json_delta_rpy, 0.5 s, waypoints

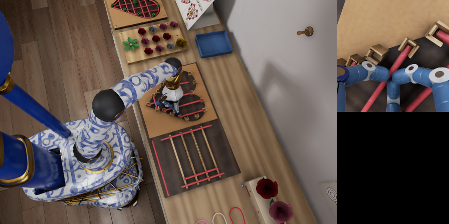R 460 100 21, -1 -32 -95, -2 95 -32, 3, tips 0 -14 132, 5 5 133, -6 5 132. Base. Camera 258 -270 1092, 15 31 -94, 95 -29 6

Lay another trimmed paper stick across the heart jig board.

{"arm": {"position": {"x": 0.1, "y": 0.0, "z": -0.3}, "grip": 0.14, "thumb": {"thumb_x": 0.0, "thumb_y": -4.2, "thumb_z": 0.3}, "index": {"index_x": 10.1, "index_y": 4.0, "index_z": 0.0}, "middle": {"middle_x": -9.2, "middle_y": 4.1, "middle_z": 0.2}}}
